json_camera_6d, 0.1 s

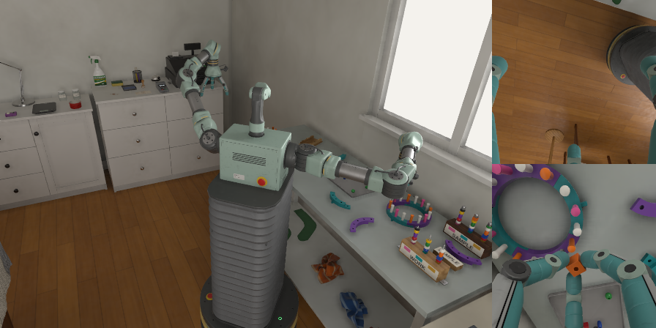R 698 109 1657, -2 87 49, -94 -18 27, 16, tips 0 -15 147, 14 9 147, -15 9 147. L -185 -415 2057, -2 87 49, 94 18 -29, 142, tips 0 82 147, 71 -41 147, -71 -41 147. Base. Camera 1044, 2 -87 -49
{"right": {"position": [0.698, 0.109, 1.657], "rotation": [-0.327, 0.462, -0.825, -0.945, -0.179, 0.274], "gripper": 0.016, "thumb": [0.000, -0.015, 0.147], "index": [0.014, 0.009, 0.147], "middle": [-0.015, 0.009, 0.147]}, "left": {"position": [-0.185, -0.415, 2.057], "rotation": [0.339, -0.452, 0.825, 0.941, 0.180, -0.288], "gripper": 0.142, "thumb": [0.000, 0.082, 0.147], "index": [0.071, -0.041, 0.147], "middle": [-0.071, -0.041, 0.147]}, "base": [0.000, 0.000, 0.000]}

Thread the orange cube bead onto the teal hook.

{"right": {"position": [0.710, 0.132, 1.597], "rotation": [-0.384, 0.443, -0.811, -0.923, -0.199, 0.328], "gripper": 0.001, "thumb": [0.000, -0.011, 0.145], "index": [0.009, 0.007, 0.145], "middle": [-0.010, 0.006, 0.145]}, "left": {"position": [-0.185, -0.414, 2.057], "rotation": [0.340, -0.452, 0.825, 0.940, 0.180, -0.288], "gripper": 0.142, "thumb": [0.000, 0.082, 0.147], "index": [0.071, -0.041, 0.147], "middle": [-0.071, -0.041, 0.147]}, "base": [0.000, 0.000, 0.000]}
